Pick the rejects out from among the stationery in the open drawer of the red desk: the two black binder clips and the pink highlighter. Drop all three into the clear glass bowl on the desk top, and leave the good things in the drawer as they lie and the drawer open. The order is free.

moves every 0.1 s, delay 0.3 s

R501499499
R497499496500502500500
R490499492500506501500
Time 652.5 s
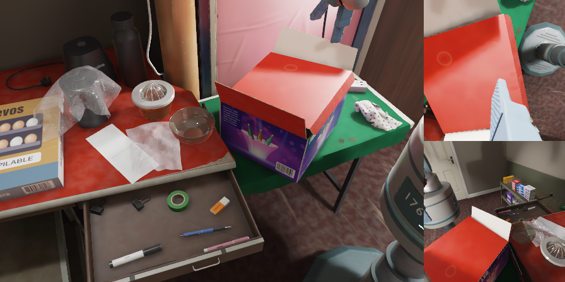C547 R581631468500600501538501407090e618505405

R482498487499511501500
R475498483498515502500
R470499481498518502500
R469499480499519502500
R469499479499519502500
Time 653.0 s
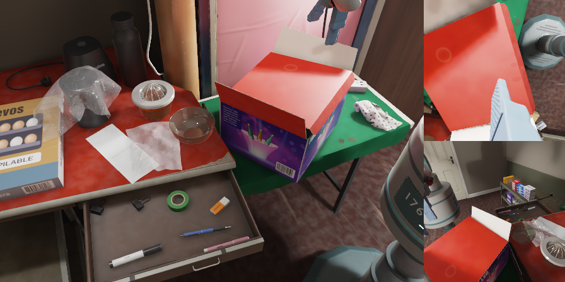C547 R575631464499600500527500404090e616505404

R469499479498518503500
R469499480498518503500
R469499480498518503500
R469499480498518503500
R469499480498519503500
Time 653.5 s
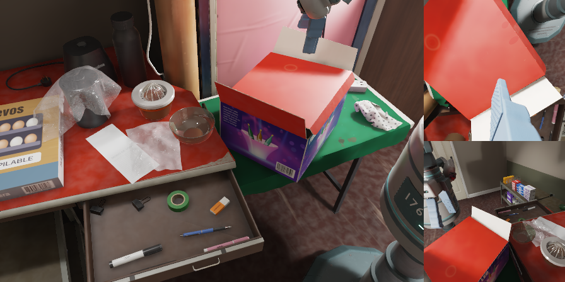C547 R558631454495600498493498400090e610505401

R469499480498519502500
R469498480498518502500
R469499480499518503500
R470499480499519503500
R470499480498519503500
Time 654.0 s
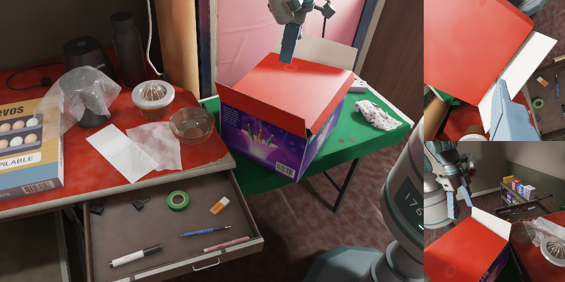C547 R541631443491600497460494409090e604506398

R469499481498518503500
R469500481498518503500
R468500481498518503497
R469501481498518502500
R469500481498518502493
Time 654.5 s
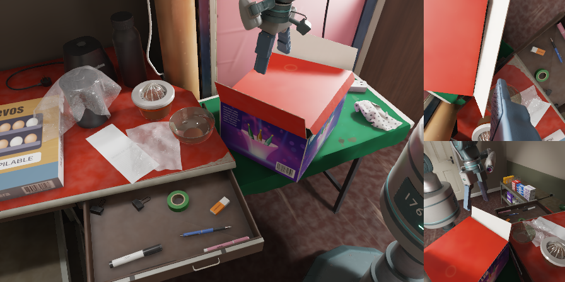C547 R523631433486599498432489427090e597508394

R469500481497518502500
R469500481496518503495
R469501481495518503500
R469501481495518503495
R469501481495518502500
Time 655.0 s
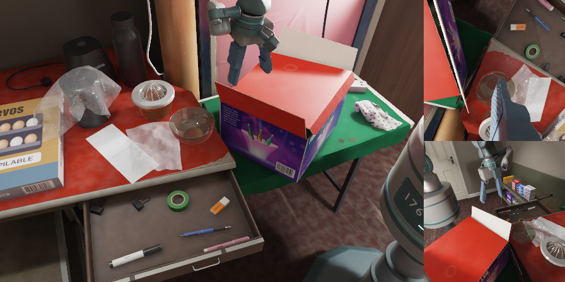C547 R506632423483598499412484455079e588512391

R468501481495518503495
R468501482496518503500
R468501482496518503495
R469502482495518502500
R469502482495518502495
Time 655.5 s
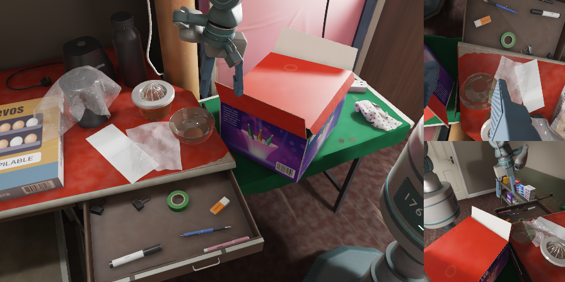C547 R489634413478598497403478488068e579518389

R468502482496518503500
R468501482496518503495
R469502482495518503500
R469502482495518503496
R468502482495517502500
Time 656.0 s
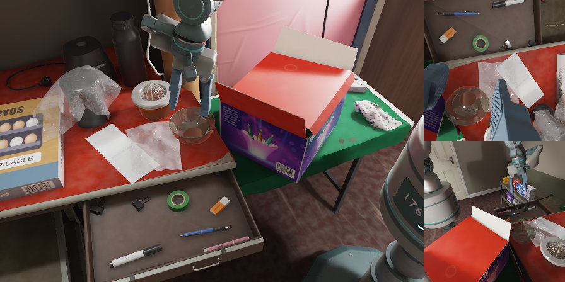C547 R471635403474596497406475522054e570525385

R468501482496517502495
R469502483496518503500
R470502483496518503500
R475501486496514502500
R482500489497510502500
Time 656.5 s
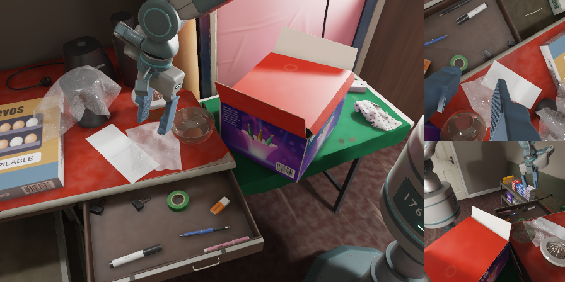C547 R454637394470595497419476553044e560536381

R490499494498507502500
R497498497500503501497
hold
hold
hold
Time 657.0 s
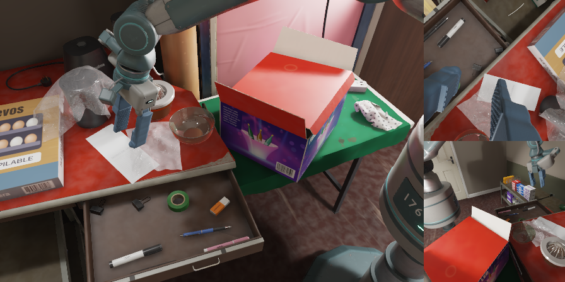C547 R443638388467594499433478570044e554544378

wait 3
R502497499
R503497499
R503497499
hold
hold
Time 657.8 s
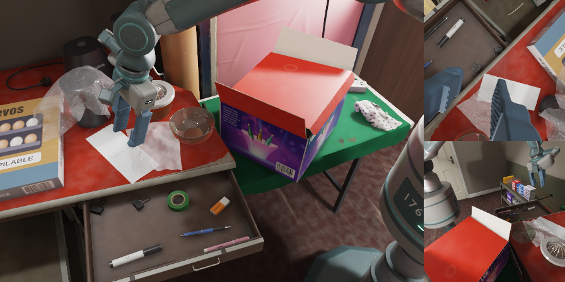C547 R443638388467594499432477570041e554544378

hold
R502499499
R502502499e498507500
R502507499e498513500
R502513499e498519500
R502518500e498523500
R501522500e497526501
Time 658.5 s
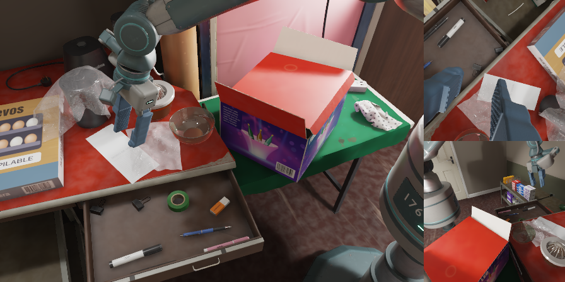C547 R443638388467594499432477570041e554544377

R501523500e497526501
R501521499e497524500
R502517499e498522500
R502516499e499522500
R502517499e498523500
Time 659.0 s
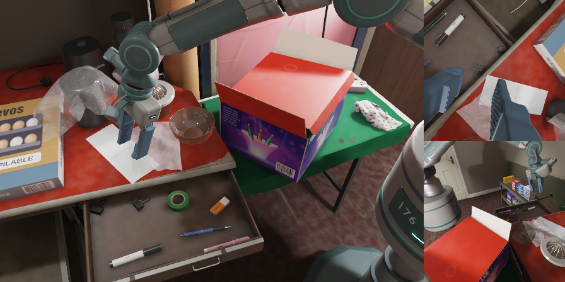C547 R443649388467594499432477570041e553554378

R502518499e498523500
R502517500e498523500
R501517500e498523501
R501515500e498522500
R501515499e498522500
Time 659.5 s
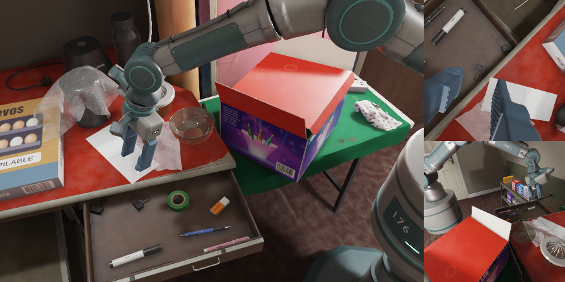C547 R443659388467594499432477570041e553564377

R502516499e499522500
R502519499e498523500
R502518500e498523500
R501517500e499523500
R501516500e499523500
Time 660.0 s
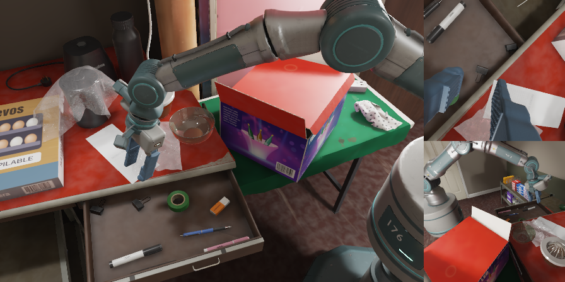C547 R443669388467594499432477570041e553574377

R502517499e498523500
R502518499e498523500
R501518499e498523500
R501517500e498523500
R501517500e499523500
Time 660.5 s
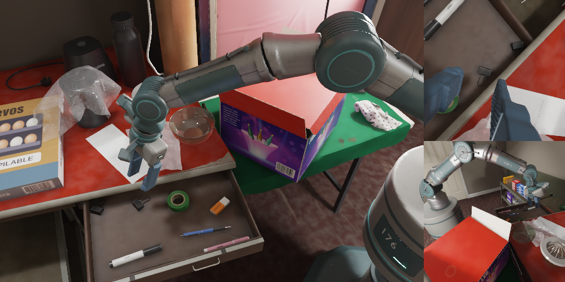C547 R443679388467594499432477570041e553584378

R502515500e499522500
R502511499e500520500
R502505499e500513500
R501500499
hold
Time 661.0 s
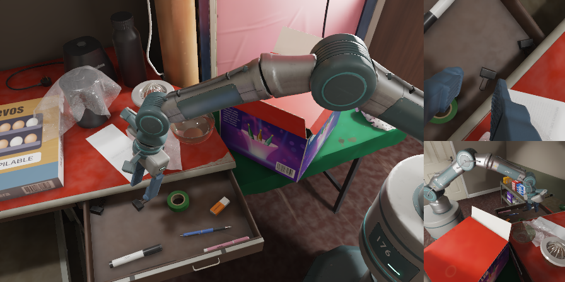C547 R443689388467594499432477570041e553595378

hold
hold
hold
R498509498
R494519496
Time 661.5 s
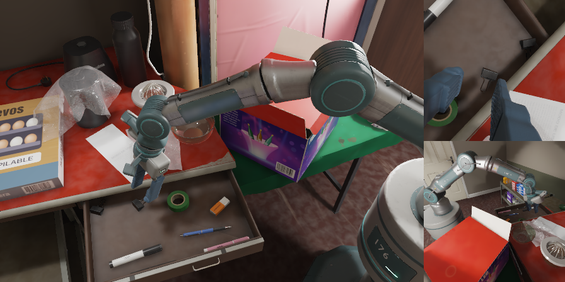C547 R443691388467594499432477570041e554597377

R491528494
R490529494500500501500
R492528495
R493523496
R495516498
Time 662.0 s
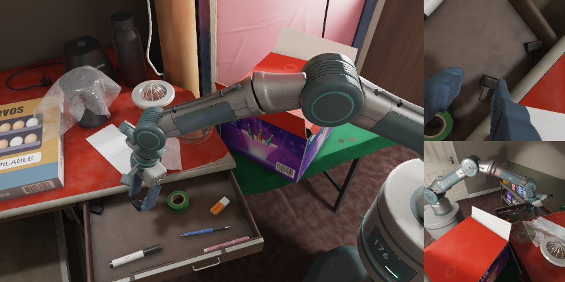C547 R440700386467595499432478570041e550603377

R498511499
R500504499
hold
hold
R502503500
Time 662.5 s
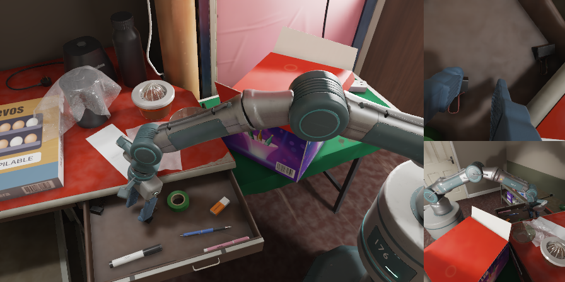C547 R437709385467594499433477570041e546612377

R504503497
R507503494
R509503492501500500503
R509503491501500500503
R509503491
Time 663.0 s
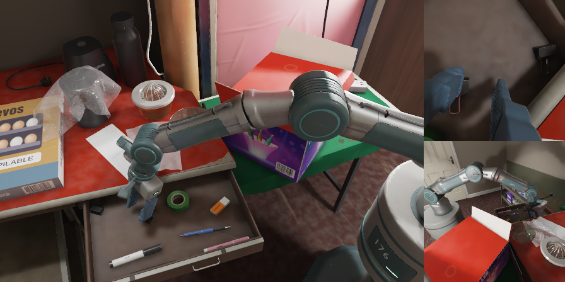C547 R437709385467594498433478570040e546612377

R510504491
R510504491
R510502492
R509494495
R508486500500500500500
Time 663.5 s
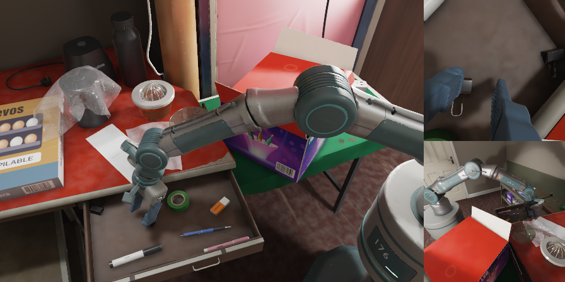C547 R440709381466594498433477570040e548608375

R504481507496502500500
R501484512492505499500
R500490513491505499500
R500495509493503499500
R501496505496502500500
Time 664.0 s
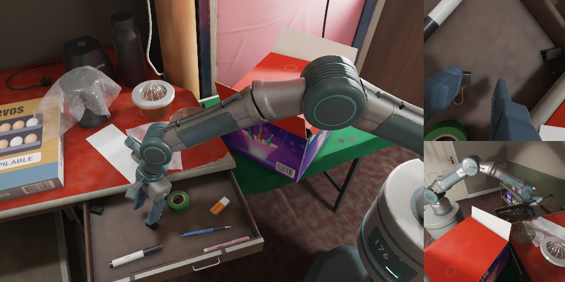C547 R443704381467594496434480573042e550603375

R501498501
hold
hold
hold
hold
